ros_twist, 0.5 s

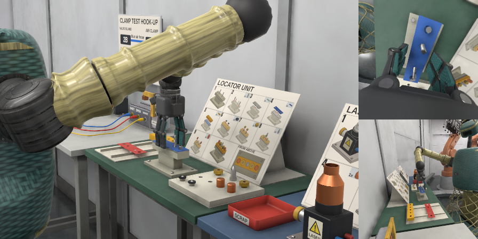R 657 32 95, -1 0 -100, 98 -17 -1, 58. Camera -411 -1201 520, 65 73 -21, 74 -67 0

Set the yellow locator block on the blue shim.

twist: {linear: {x: 0.001, y: -0.001, z: 0.041}, angular: {x: 0.00, y: 0.00, z: 0.00}}
gripper: {position: 0.058}
